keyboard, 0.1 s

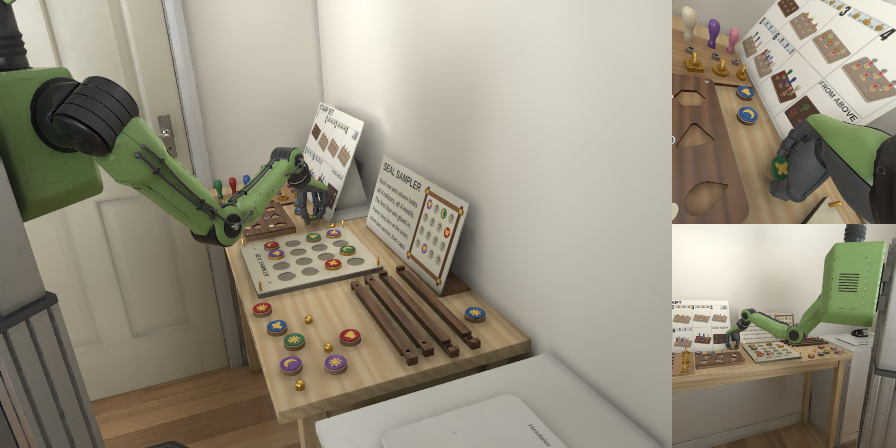R -103 531 1335, 0 100 0, 55 0 84, 33, tips 15 22 124, 24 70 126, 6 70 125, -10 40 61. Base. Camera 561, -3 39 92, 100 7 0

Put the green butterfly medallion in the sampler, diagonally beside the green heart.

> a2 r11 s11 e1 x15
